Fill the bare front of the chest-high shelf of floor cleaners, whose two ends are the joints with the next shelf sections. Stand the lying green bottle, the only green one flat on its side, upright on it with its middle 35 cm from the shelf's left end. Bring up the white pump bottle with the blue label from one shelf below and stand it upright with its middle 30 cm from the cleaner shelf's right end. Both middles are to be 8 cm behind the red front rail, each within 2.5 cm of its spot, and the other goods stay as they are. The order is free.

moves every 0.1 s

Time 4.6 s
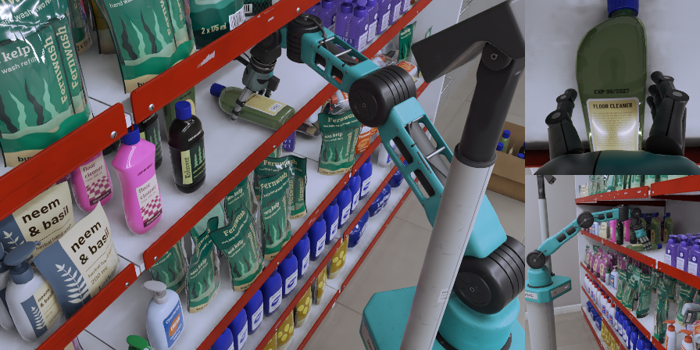C540 R491689548474595517554500584098t500443622i519556624m500556624r481556624

Rt500511502i500495501m500495501r500495501
Rt500501500i500499500m500499500r500499500
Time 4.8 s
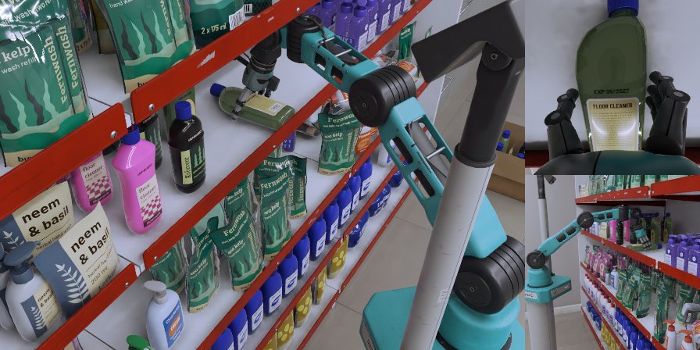C540 R491689548474595517554500584091t500447623i519553624m500553624r481553624

Rt500502500i500497500m500497500r500497500
Rt500503498i500494499m500494499r500494499
Rt500507499i500491499m500491499r500491499
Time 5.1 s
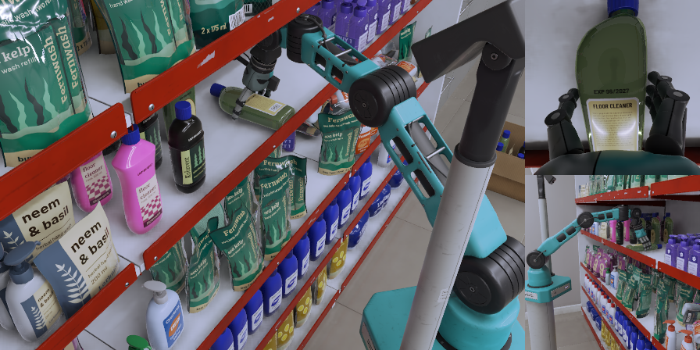C540 R491689548474595517554500584088t500447622i519550624m500550624r481550624

Rt500509500i500490500m500490500r500490500
Rt500505500i500501500m500501500r500496500
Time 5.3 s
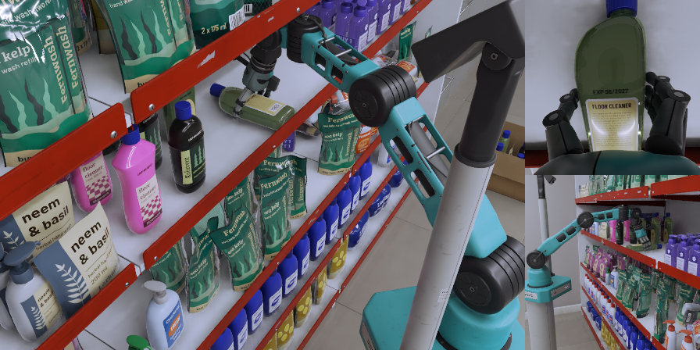C540 R491689548474595517554500584082t500450622i519547623m500546623r481546623

Rt500508502i500495501m500495501r500496501
Rt500521501i500488501m500488501r500490501
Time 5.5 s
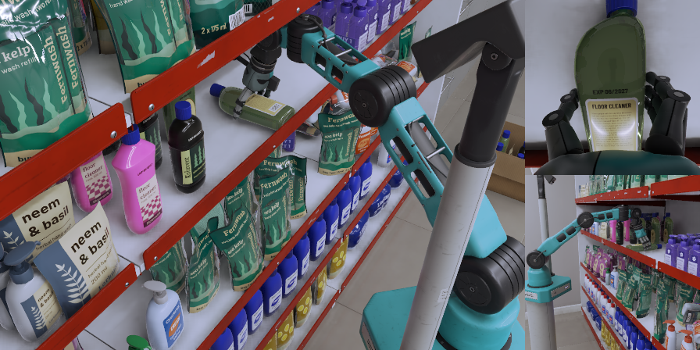C540 R491689548474595517554500584082t500450622i519548623m500547623r481546623

Rt500533498i500481500m500481500r500483500
R499499500500500501500r500483500
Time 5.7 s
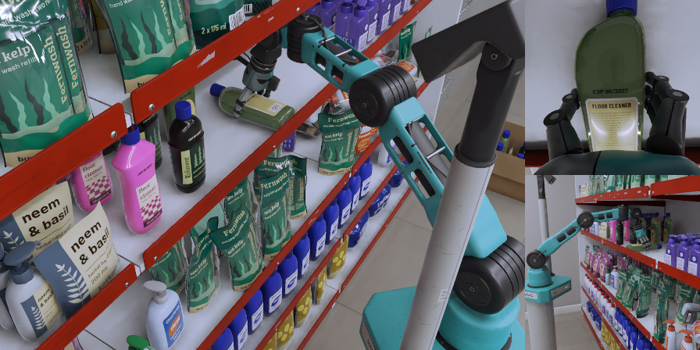C540 R491689548474595517554500584080t500451622i519546623m500546623r481545623

R499496499501500503500t500534496i500480499m500480499r500481499
R498492498504500506500
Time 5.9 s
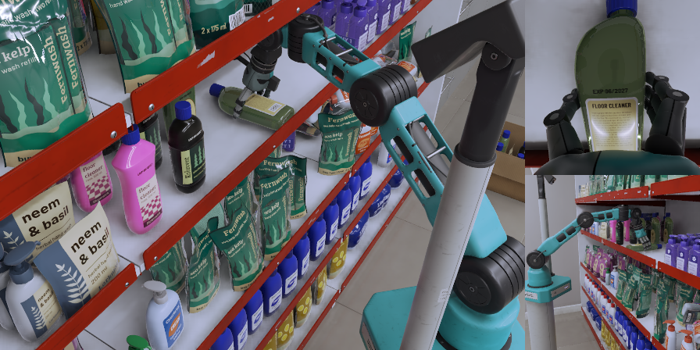C540 R490689548473595517554500584079t500452622i519546623m500545623r481544623

R497486496506499510500
R496482493508499513500
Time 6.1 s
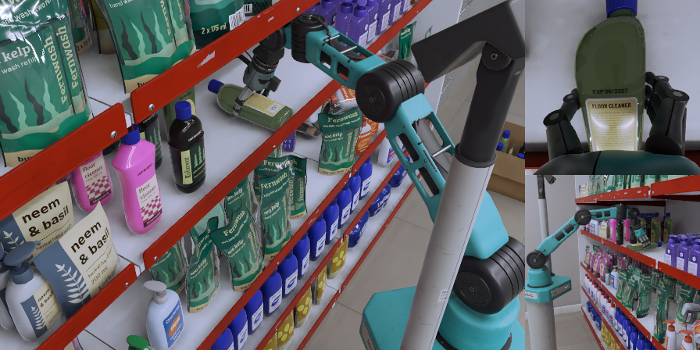C540 R489687547466592521553501585079t500452622i519546623m500545623r481544623

R497479492509500515500
R496478488510501515500
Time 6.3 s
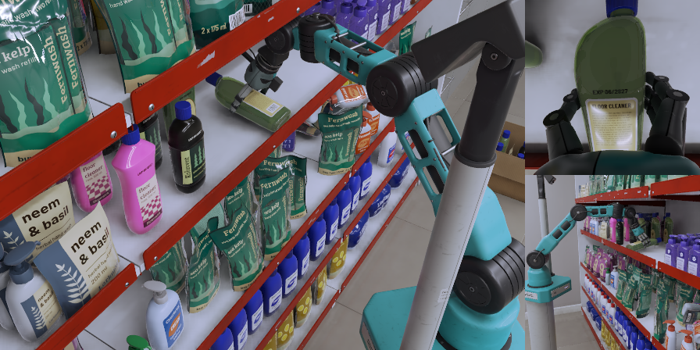C540 R488683545456586526553501585079t500451622i519546623m500545623r481544623

R497479488510501515500
R496480485510501514500
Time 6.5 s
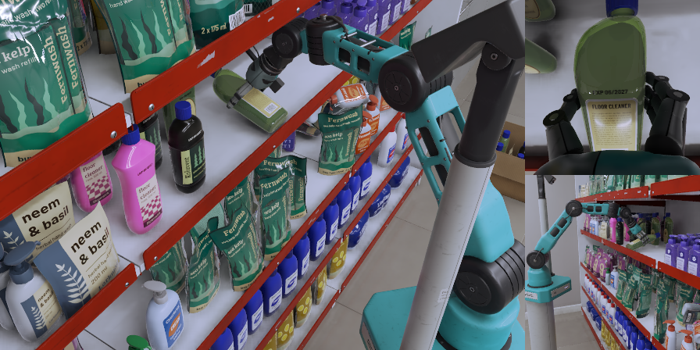C540 R487679543447578533554501584079t500451622i519546623m500545623r481544623

R496482486509501513500
R496486488507501510500
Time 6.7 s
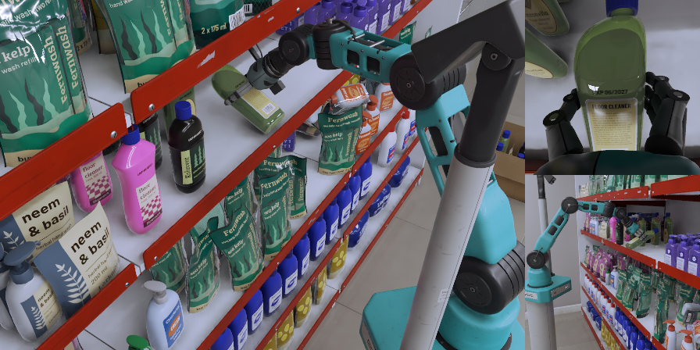C540 R486675540440571538554500584079t500451622i519546623m500545623r481544623

R499490492505501507500
R500494495503500504500
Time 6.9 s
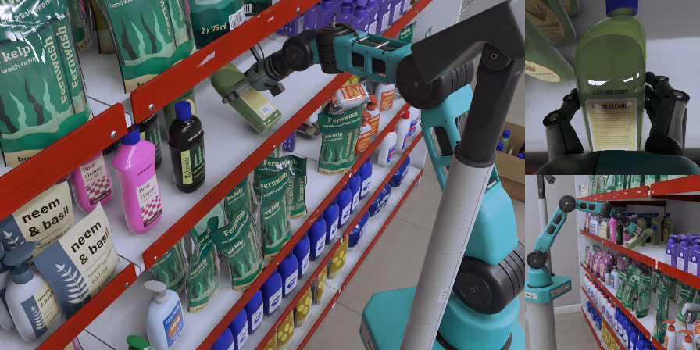C540 R486674539437566541555500584079t500451622i519546623m500545623r481544623

hold
R500499500
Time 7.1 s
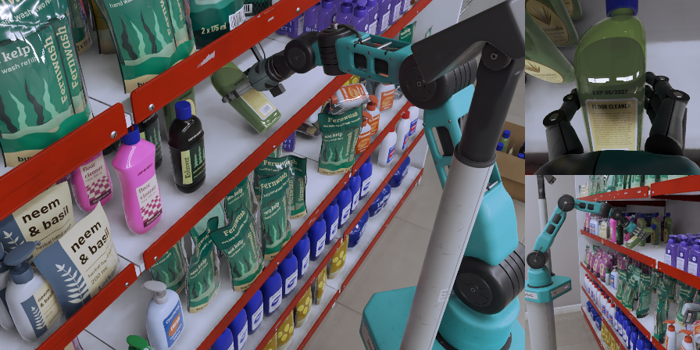C540 R486673538436564542555500584079t500451622i519546623m500545623r481544623

hold
hold
